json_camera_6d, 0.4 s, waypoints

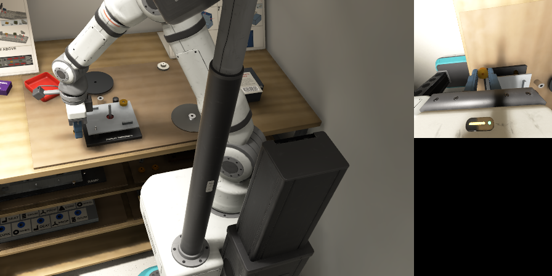R -370 -22 1229, -13 70 70, -32 -70 64, 23. Base. Camera 981, 13 -70 -70
{"arm": {"position": [-0.370, -0.022, 1.229], "rotation": [-0.937, 0.146, -0.317, -0.324, -0.700, 0.636], "gripper": 0.023}, "base": [0.000, 0.000, 0.000]}

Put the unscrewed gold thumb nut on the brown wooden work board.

{"arm": {"position": [-0.393, 0.017, 1.246], "rotation": [-0.950, -0.293, 0.111, 0.283, -0.651, 0.704], "gripper": 0.000}, "base": [0.000, 0.000, 0.000]}
